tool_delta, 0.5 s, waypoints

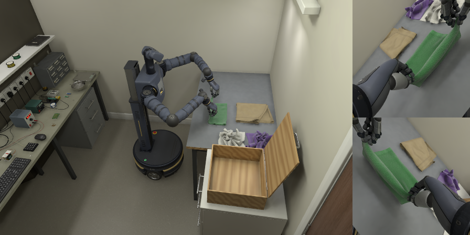R 182 1406 1602, -18 98 4, 97 17 17, 1, tips 15 48 124, 18 63 126, 3 64 125, -13 55 122, -27 58 109. L 226 1405 1836, -19 98 4, -84 -18 51, 0, tips 15 -52 122, 20 -66 126, 3 -62 124, -12 -57 122, -28 -59 110. Base. Camera 1517, -4 67 74, 100 7 0

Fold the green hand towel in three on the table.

R488538517517507501499t505536479i502473489m501489495r500500500l500500500 L484462516483507500500t505470481i500525491m501509496l500500500 B500500500
